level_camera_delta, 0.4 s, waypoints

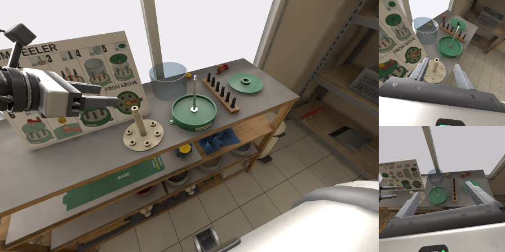R 189 19 347, -45 54 71, 82 -5 56, 110. L -200 236 298, 52 57 64, 78 0 -63, 62. Base. Head -23 49. Camera 466, 0 76 65, 100 0 0

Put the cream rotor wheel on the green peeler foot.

R501500500500500500500 L501500500500500500500 B535498462
